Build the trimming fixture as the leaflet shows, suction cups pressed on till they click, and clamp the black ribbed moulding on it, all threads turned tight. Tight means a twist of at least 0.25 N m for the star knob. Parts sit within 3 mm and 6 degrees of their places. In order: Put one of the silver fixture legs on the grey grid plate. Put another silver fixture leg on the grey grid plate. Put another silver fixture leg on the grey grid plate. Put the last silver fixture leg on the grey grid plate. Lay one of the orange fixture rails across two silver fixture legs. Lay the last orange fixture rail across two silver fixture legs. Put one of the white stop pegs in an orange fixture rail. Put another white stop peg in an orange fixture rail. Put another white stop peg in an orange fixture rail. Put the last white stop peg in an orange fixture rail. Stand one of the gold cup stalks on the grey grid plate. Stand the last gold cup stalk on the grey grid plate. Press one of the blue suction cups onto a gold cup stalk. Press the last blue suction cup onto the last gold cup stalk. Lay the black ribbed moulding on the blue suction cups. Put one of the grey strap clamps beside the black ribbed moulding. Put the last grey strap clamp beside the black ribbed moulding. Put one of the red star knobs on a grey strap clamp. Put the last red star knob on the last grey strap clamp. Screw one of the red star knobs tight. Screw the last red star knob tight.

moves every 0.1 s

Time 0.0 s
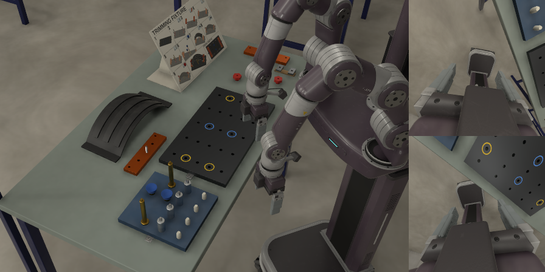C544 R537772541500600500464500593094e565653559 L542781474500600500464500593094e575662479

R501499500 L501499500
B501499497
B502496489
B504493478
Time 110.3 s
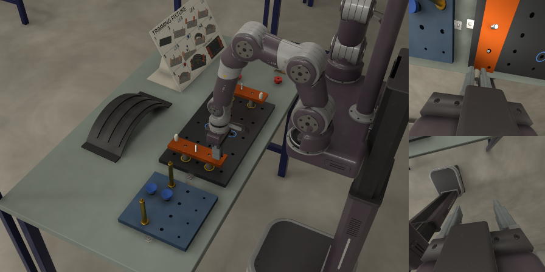C544 R640755644500600500545500589074e623645603 L507798536500600499545501590014e527675526

L513500527
L507506516
L503506507
hold
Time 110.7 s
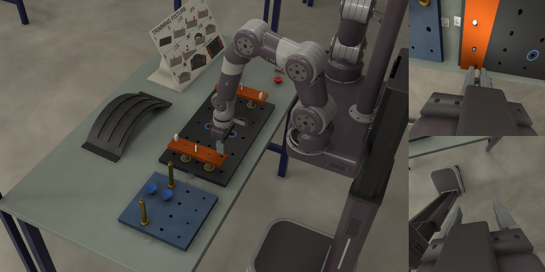C544 R640755644500600500545500589074e623645603 L511799544500600499544500590014e529676531

hold
L500500499
hold
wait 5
L500500498
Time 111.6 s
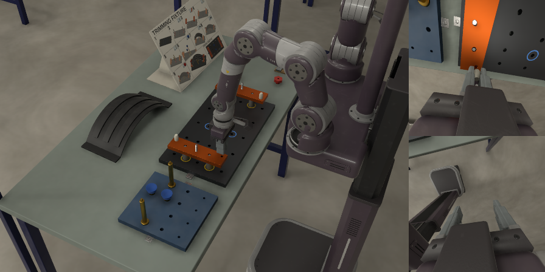C544 R640755644500600500545500589074e623645603 L511799544500600500545500590014e529676531

hold
hold
hold
L500502499
L500506498
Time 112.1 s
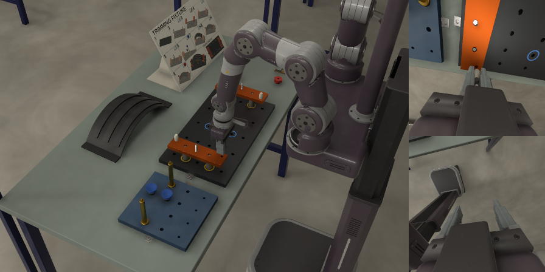C544 R640755644500600500545500589074e623645603 L511800544500600500545500590014e528676531

L500507498
L500506498
L500504499
L500504500
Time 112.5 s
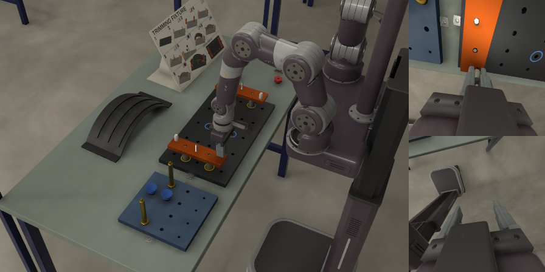C544 R640755644500600500545500589074e623645603 L511802543500600500545500590014e527678532

hold
L500501499
hold
hold
L500504499
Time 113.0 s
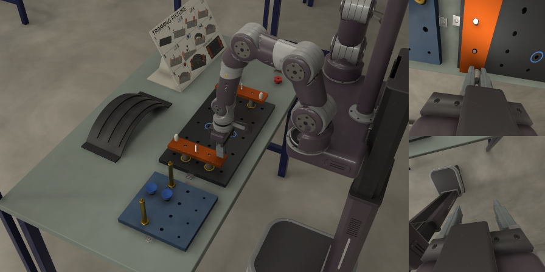C544 R640755644500600500545500589074e623645603 L511803543500600500545500590014e527679532

L500507499
L500506499
L500502499500500500517
hold
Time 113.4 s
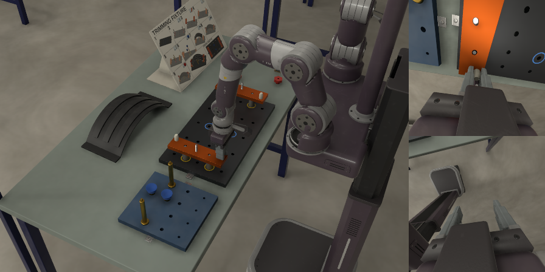C544 R640755644500600500545500589074e623645603 L511806543500600500545500590031e526681532

hold
hold
L500497499
L500488499
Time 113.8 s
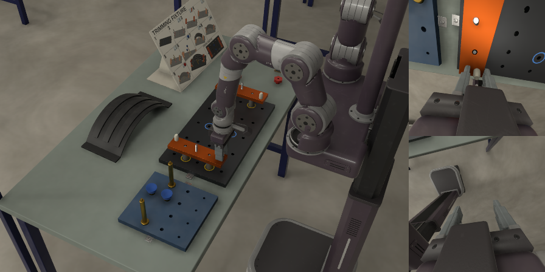C544 R640755644500600500545500589074e623645603 L511805543500600500545500590031e526681532

L499477499
L494469497
L487467493500500500503
L472476486
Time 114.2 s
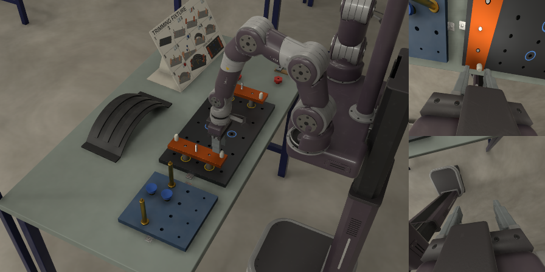C544 R640755644500600500545500589074e623645603 L507793542500600500545500589034e530672528

L458486480
L450493477
L448493476
L448493476
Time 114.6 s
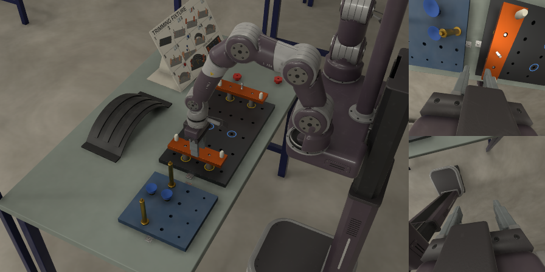C544 R640755644500600500545500589074e623645603 L487789533501600501545499589034e522672520

L450493476499500501503
L454494478
L459495481
L470501486
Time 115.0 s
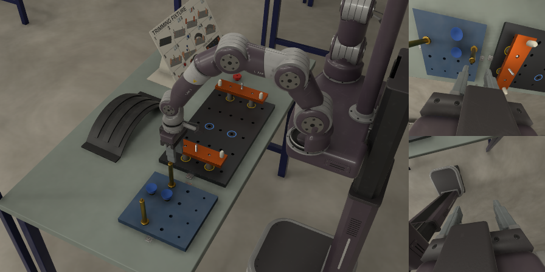C544 R640755644500600500545500589074e623645603 L471787526501600500545499589037e514677515

L483508491
L493507496
hold
hold
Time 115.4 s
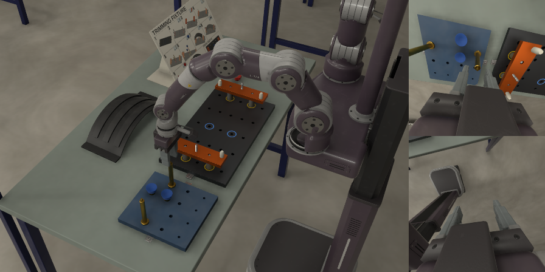C544 R640755644500600500545500589074e623645603 L466789523500600500545500589037e511680514

L501500499500500500500
hold
hold
hold
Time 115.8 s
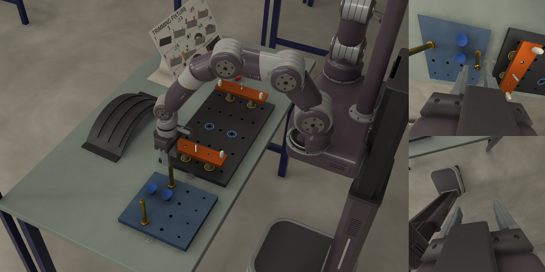C544 R640755644500600500545500589074e623645603 L466790523500600500545500589037e511680514

L501509501501500500500
L502519502
L501526501
L500528500
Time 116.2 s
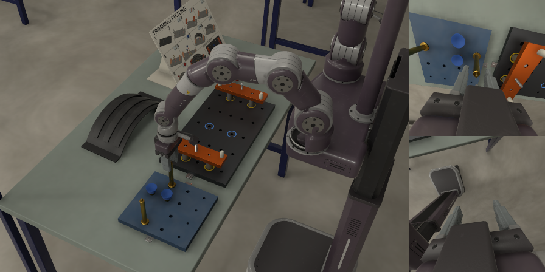C544 R640755644500600500545500589074e623645603 L466798524501600501545499589037e509685514

L501529499
L501528500
L501524500
L501519500
